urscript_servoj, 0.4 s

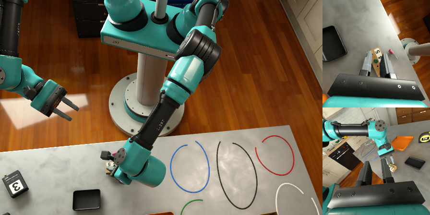R joints 3 39 84 72 64 74, 688 -125 246, 26 95 -16, 92 -30 -27, 26. L joints -10 64 57 22 67 78, 754 27 56, -16 -62 -77, -97 23 1, 23. Camera 1050 151 1046, -50 -2 -87, -23 97 11
servoj([0.0593, 0.6772, 1.4724, 1.2517, 1.1179, 1.2999]) # right
rq_move(185) # right
servoj([-0.1717, 1.1208, 0.9913, 0.3830, 1.1644, 1.3650]) # left
rq_move(194) # left

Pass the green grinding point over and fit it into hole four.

servoj([-0.1848, 1.0827, 0.9858, 0.3758, 1.1976, 1.3923]) # left
